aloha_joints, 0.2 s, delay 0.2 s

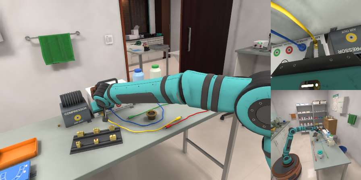R joints -39 22 83 -29 38 42, 835 553 52, 67 17 -72, -25 97 0, 13. Camera 37 513 496, 90 -19 -39, -24 -97 -8
[-0.689, 0.382, 1.447, -0.502, 0.656, 0.735, 0.12]

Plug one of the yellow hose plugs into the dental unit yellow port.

[-0.681, 0.412, 1.409, -0.491, 0.658, 0.719, 0.00]
